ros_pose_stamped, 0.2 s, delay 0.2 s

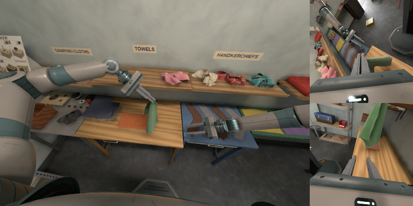R 491 -183 962, 5 87 -49, 100 -2 6, 41. L 532 61 1192, -11 -73 -67, -64 57 -52, 2. Base. Camera 135 7 1607, 67 7 -74, 10 -100 0
right_pose: {position: {x: 0.4908, y: -0.1826, z: 0.9617}, orientation: {x: -0.607, y: -0.615, z: -0.378, w: 0.332}}
right_gripper: {position: 0.0409}
left_pose: {position: {x: 0.5323, y: 0.0608, z: 1.1919}, orientation: {x: 0.289, y: -0.867, z: 0.361, w: 0.186}}
left_gripper: {position: 0.0024}
base: {forward: 0.0000, left: 0.0000, turn_left: 0.000}

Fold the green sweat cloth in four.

right_pose: {position: {x: 0.4883, y: -0.1783, z: 0.9357}, orientation: {x: -0.579, y: -0.627, z: -0.359, w: 0.377}}
left_pose: {position: {x: 0.5308, y: 0.0606, z: 1.1685}, orientation: {x: 0.148, y: -0.901, z: 0.329, w: 0.242}}
left_gripper: {position: 0.0000}
base: {forward: 0.0000, left: -0.0001, turn_left: 0.000}
